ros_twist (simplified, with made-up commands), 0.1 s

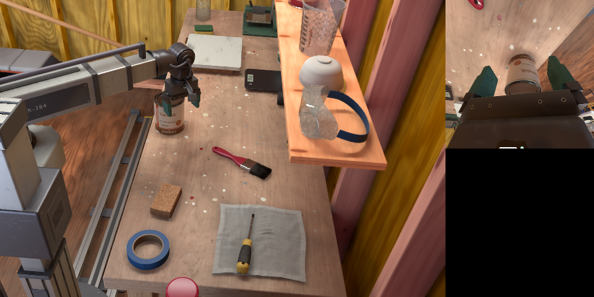R 398 -417 154, -1 0 -100, -61 79 1, 94. Camera -777 -575 957, 77 1 -64, 6 -100 6

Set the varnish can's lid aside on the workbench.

twist: {linear: {x: 0.162, y: 0.077, z: 0.000}, angular: {x: -0.01, y: -0.04, z: 0.33}}
gripper: {position: 0.094}
